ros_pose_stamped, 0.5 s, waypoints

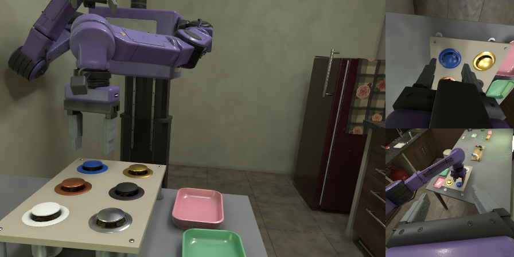R 401 2 435, 70 52 -50, 60 -80 0, 94. L 670 137 124, 0 0 -100, -4 100 0, 59. Camera 1216 423 316, -96 -14 -23, -17 98 8
right_pose: {position: {x: 0.4014, y: 0.0021, z: 0.4347}, orientation: {x: -0.821, y: -0.273, z: -0.476, w: 0.159}}
right_gripper: {position: 0.0940}
left_pose: {position: {x: 0.6697, y: 0.1372, z: 0.1245}, orientation: {x: -0.021, y: 1.000, z: 0.001, w: 0.000}}
left_gripper: {position: 0.0590}

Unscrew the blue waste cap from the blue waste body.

right_pose: {position: {x: 0.4012, y: 0.0019, z: 0.4349}, orientation: {x: -0.821, y: -0.273, z: -0.476, w: 0.159}}
left_pose: {position: {x: 0.6715, y: 0.1381, z: 0.1017}, orientation: {x: -0.022, y: 1.000, z: 0.001, w: 0.000}}
left_gripper: {position: 0.0481}
